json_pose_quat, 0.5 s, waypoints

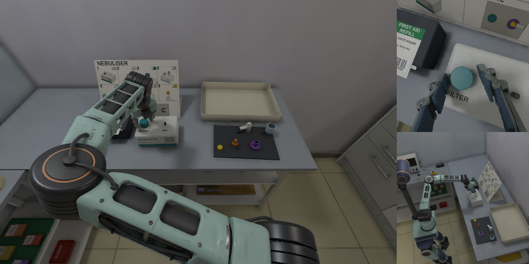R 563 396 119, 34 24 -91, 58 -81 1, 55. Head 1 49. Camera -2 137 690, 66 1 -75, 2 -100 0
{"arm": {"position": [0.563, 0.396, 0.119], "rotation": [0.062, -0.931, -0.299, -0.202], "gripper": 0.055}, "head": [0.022, 0.849]}

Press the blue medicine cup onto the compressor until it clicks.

{"arm": {"position": [0.562, 0.389, 0.150], "rotation": [0.060, -0.934, -0.289, -0.200]}}
